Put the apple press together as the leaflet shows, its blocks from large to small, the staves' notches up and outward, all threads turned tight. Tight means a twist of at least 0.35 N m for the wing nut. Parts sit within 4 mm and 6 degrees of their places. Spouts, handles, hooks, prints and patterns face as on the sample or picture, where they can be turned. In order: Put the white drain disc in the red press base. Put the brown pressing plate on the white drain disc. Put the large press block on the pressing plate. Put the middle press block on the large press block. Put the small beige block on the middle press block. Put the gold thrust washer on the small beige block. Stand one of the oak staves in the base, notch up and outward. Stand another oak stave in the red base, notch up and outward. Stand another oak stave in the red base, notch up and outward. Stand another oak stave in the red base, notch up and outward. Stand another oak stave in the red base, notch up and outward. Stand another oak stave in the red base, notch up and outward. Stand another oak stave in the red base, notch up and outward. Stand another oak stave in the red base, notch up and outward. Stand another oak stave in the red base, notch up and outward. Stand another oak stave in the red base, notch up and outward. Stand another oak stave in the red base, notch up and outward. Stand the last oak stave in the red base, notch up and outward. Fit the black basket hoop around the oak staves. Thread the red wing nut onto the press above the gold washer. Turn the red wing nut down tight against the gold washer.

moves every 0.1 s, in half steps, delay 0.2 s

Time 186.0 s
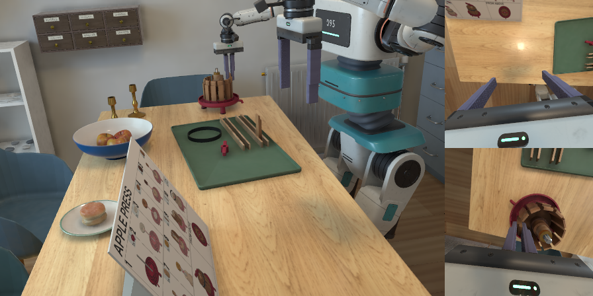C523 R502624743500600500403500477012e575544732 L538570494500600500470500596128e603529466

R500514500
R500508500
hold
hold
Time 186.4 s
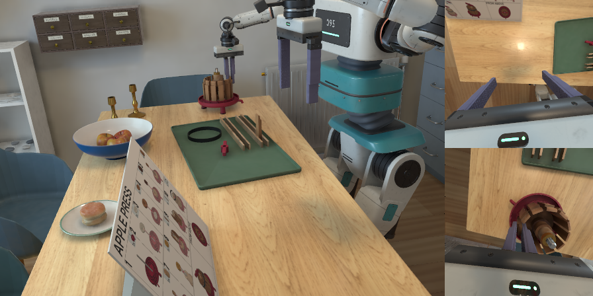C523 R502628744500600500403500476012e574544731 L538570494500600500471500596128e603529466

R500500500
R500500500498500499511
hold
R500500500500500500500
hold
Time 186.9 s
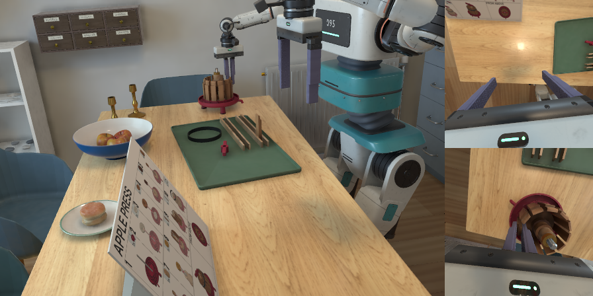C523 R502628744501600500403500477012e574544731 L538570494500600500471500596128e603529466

R500500500
hold
hold
hold
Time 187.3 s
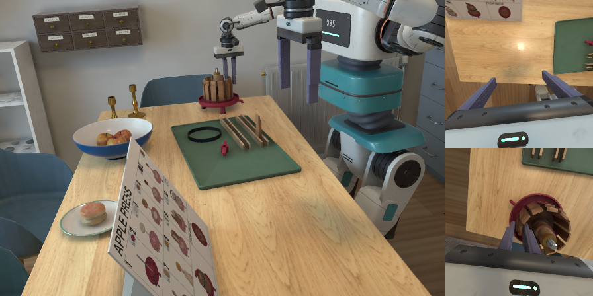C523 R502628743500600500403500477023e574544731 L538570494500600500471500596128e603529466

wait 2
R500486500
R500468500
R500440500
R502420491
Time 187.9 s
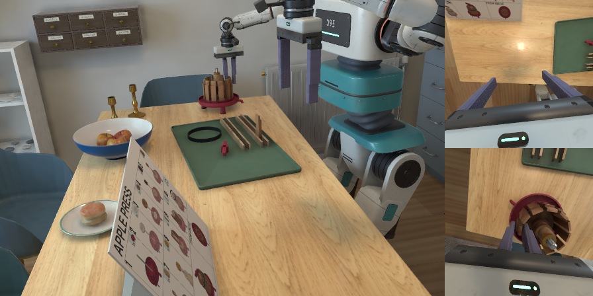C523 R502627743500600500403500476023e574544731 L538570494500600500470500596128e603529466

R509420459500498500500
R516436424500496500503e523502503
R521466397500494500500
R522494383498492499500
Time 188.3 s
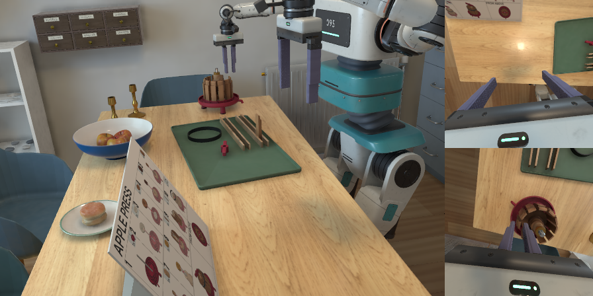C523 R503612740500600500403500476023e577543732 L538570494500600500470500596128e603529466

R526510378498492499500
R527518377498492499500
R527520377498492499500
R524520377498492499500e468514498
